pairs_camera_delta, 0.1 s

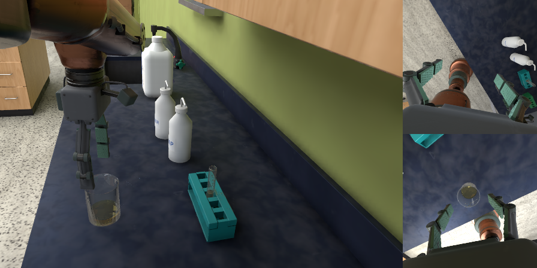R -219 66 619, -7 88 47, 1 47 -88, 100. L -390 -385 855, -7 88 47, 87 28 -40, 138. Camera 508, 7 -88 -47

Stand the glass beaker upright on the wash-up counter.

R: position x=-6 y=-15 z=-11 rotation rx=-0.4 ry=+0.0 rz=+0.0 | L: rotation rx=+0.0 ry=+0.0 rz=+0.0
